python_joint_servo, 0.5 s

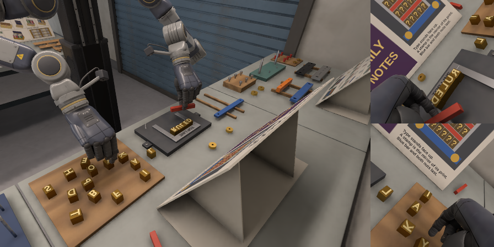R joints 75 88 -119 120 36 -44 67, 424 -257 903, 0 1 -100, 100 8 0, 15, tips 15 26 124, 15 68 126, 7 44 74, -10 40 66, -21 39 60. L joints 42 40 -85 118 21 -85 36, 416 50 921, 0 1 -100, -92 39 1, 1, tips 15 -35 124, 16 -57 125, 6 -45 63, -10 -42 56, -22 -42 51. Torso joints 605. Base. Camera 826 -433 1305, -51 63 -59, 75 66 5
right.servo_j([1.303, 1.539, -2.070, 2.091, 0.629, -0.775, 1.168])
right.gripper.move(0.015)
right.move_thumb(0.015, 0.026, 0.124)
right.move_index(0.015, 0.068, 0.126)
right.move_middle(0.007, 0.044, 0.074)
right.move_ring(-0.010, 0.040, 0.066)
right.move_little(-0.021, 0.039, 0.060)
left.servo_j([0.733, 0.691, -1.482, 2.062, 0.368, -1.488, 0.634])
left.gripper.move(0.001)
left.move_thumb(0.015, -0.035, 0.124)
left.move_index(0.016, -0.057, 0.125)
left.move_middle(0.006, -0.045, 0.063)
left.move_ring(-0.010, -0.042, 0.056)
left.move_little(-0.022, -0.042, 0.051)
torso.move(0.605)
base.move(0.000, 0.000, 0.000)

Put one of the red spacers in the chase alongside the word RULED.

right.servo_j([1.304, 1.540, -2.069, 2.093, 0.629, -0.775, 1.169])
right.move_index(0.015, 0.067, 0.125)
right.move_little(-0.021, 0.039, 0.059)
left.servo_j([0.520, 0.712, -1.429, 1.949, 0.367, -1.435, 0.656])
left.gripper.move(0.000)
left.move_thumb(0.016, -0.048, 0.120)
left.move_index(0.018, -0.046, 0.121)
left.move_little(-0.021, -0.041, 0.052)
